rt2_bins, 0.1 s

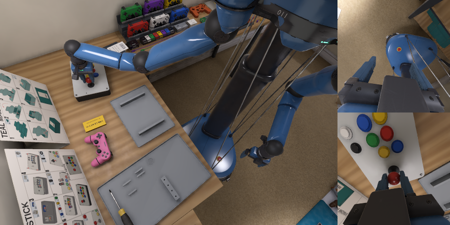R 262 -779 882, -1 0 -100, -58 82 1, 33. L 180 216 722, 0 0 -100, 0 -100 0, 94. Base. Camera 664 -151 1734, -45 -15 -88, -46 89 8

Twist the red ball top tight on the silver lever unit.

0 128 128 128 128 128 86 192 128 128 128 128 128 128 0 128 128 128
